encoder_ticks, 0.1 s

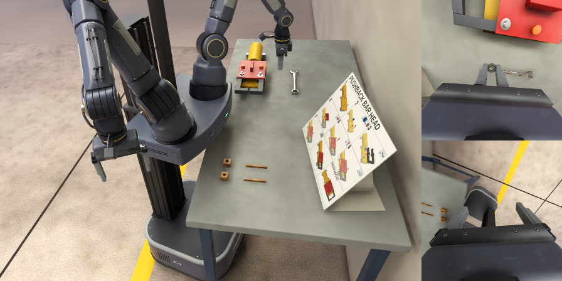R joints 26 -27 -35 126 -29 61 0, 98 -450 1075, 0 0 -100, -76 -65 0, 110. L joints 39 13 -9 117 -19 36 165, 275 462 958, 1 0 -100, -32 95 0, 18. Torso joints 591. Base. Camera 613 -903 1712, -36 67 -65, 90 42 -7
2343,1739,1646,3481,1720,2746,2045,110,2495,2199,1946,3384,1828,2452,3926,18,591,0,0,2048

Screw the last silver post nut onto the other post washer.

2343,1740,1645,3482,1720,2744,2045,110,2422,2163,1815,3430,1873,2432,4010,0,591,0,0,2048
